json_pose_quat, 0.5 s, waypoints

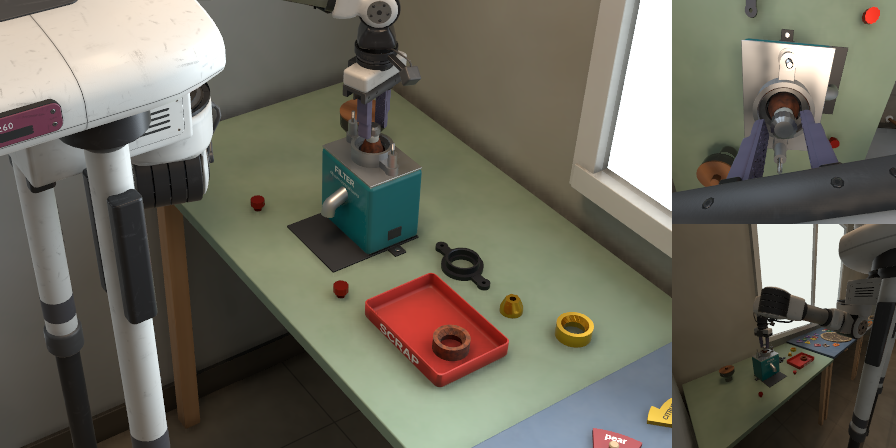R 688 156 212, 0 0 -100, -95 -31 0, 34. Base. Camera -245 -1120 1212, 44 66 -61, 83 -55 2
{"arm": {"position": [0.688, 0.156, 0.212], "rotation": [0.001, 0.808, -0.589, -0.001], "gripper": 0.034}, "base": [0.000, 0.000, 0.000]}

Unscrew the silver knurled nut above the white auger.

{"arm": {"position": [0.688, 0.157, 0.212], "rotation": [0.001, 0.821, -0.571, 0.000], "gripper": 0.036}}
